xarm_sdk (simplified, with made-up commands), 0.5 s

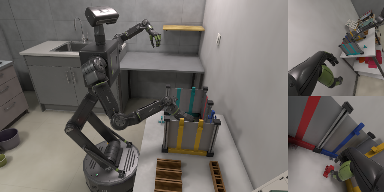R 597 -238 63, 26 -9 -96, 90 -33 28, 16, tips 15 25 124, 15 69 126, 6 43 74, -10 40 66, -21 39 60. L 341 426 387, 22 -26 -94, -60 72 -35, 44, tips 15 -17 124, 23 -76 125, 6 -76 125, -10 -40 66, -21 -39 60. Base. Camera 427 -1115 793, -10 86 -50, 99 12 0
right.set_servo_cartesian([597.2, -238.3, 63.4, 164.0, -0.1, 69.8])
right.set_gripper_position(144)
right.move_thumb(15.1, 25.0, 124.4)
right.move_index(14.8, 69.3, 125.7)
right.move_middle(6.2, 43.2, 73.6)
right.move_ring(-9.9, 39.9, 66.1)
right.move_little(-21.2, 39.0, 59.8)
left.set_servo_cartesian([341.1, 425.5, 386.8, -159.8, 0.1, -139.9])
left.set_gripper_position(394)
left.move_thumb(14.7, -16.6, 123.9)
left.move_index(23.3, -76.1, 125.0)
left.move_middle(6.0, -76.1, 125.1)
left.move_ring(-9.7, -39.9, 65.6)
left.move_little(-21.4, -39.2, 59.5)
base.move(0.0, 0.0, 0.0)

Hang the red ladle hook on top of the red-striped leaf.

right.set_servo_cartesian([597.4, -236.3, 43.7, 164.1, -0.1, 69.9])
right.set_gripper_position(16)
right.move_thumb(15.3, 33.9, 124.5)
right.move_index(16.2, 56.1, 125.9)
right.move_middle(6.1, 43.4, 73.3)
right.move_ring(-9.9, 40.0, 66.0)
right.move_little(-21.3, 39.4, 59.4)
left.set_servo_cartesian([341.2, 425.5, 386.8, -159.8, 0.1, -139.8])
left.set_gripper_position(397)
left.move_thumb(14.9, -16.3, 123.9)
left.move_index(23.3, -76.1, 124.8)
left.move_middle(6.0, -76.0, 125.1)
left.move_ring(-9.8, -39.9, 65.2)
left.move_little(-21.3, -39.2, 59.6)
base.move(-0.2, -0.2, 0.0)
